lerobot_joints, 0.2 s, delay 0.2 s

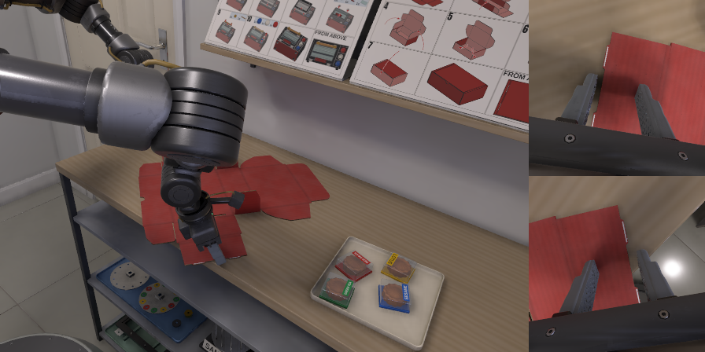R joints 84 28 -124 106 -47 -34 -8, 517 -212 820, 36 2 -93, -17 -98 -9, 45. L joints 81 40 -124 94 -24 -24 -55, 599 280 820, 48 -16 -86, -17 -98 9, 45. Torso joints 795. Base. Camera 269 -829 1417, 42 74 -52, 89 -46 7
{"right_j1.pos": 83.7, "right_j2.pos": 28.4, "right_j3.pos": -124.1, "right_j4.pos": 105.9, "right_j5.pos": -46.9, "right_j6.pos": -34.5, "right_j7.pos": -8.2, "right_grip.pos": 41, "left_j1.pos": 81.3, "left_j2.pos": 40.3, "left_j3.pos": -123.6, "left_j4.pos": 93.6, "left_j5.pos": -23.7, "left_j6.pos": -24.1, "left_j7.pos": -54.6, "left_grip.pos": 41, "t1.pos": 794.9, "forward.pos": 0.0, "left.pos": 0.0, "turn_left.pos": 0.0}

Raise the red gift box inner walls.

{"right_j1.pos": 83.4, "right_j2.pos": 26.6, "right_j3.pos": -123.4, "right_j4.pos": 104.8, "right_j5.pos": -47.9, "right_j6.pos": -34.2, "right_j7.pos": -7.0, "right_grip.pos": 41, "left_j1.pos": 81.0, "left_j2.pos": 39.0, "left_j3.pos": -123.0, "left_j4.pos": 94.3, "left_j5.pos": -24.7, "left_j6.pos": -25.7, "left_j7.pos": -53.1, "left_grip.pos": 41, "t1.pos": 794.9, "forward.pos": 0.0, "left.pos": 0.0, "turn_left.pos": 0.0}
